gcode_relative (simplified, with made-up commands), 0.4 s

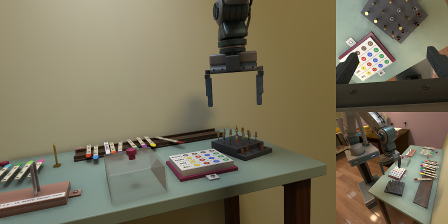R 612 108 149, -1 0 -100, -11 -99 0, 110. Camera -25 176 232, 97 16 -16, 15 -99 -8

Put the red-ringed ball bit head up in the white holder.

G91 G1 X0.1 Y0.4 Z-39.0 A0.0 B-0.3 C0.0 S49.5
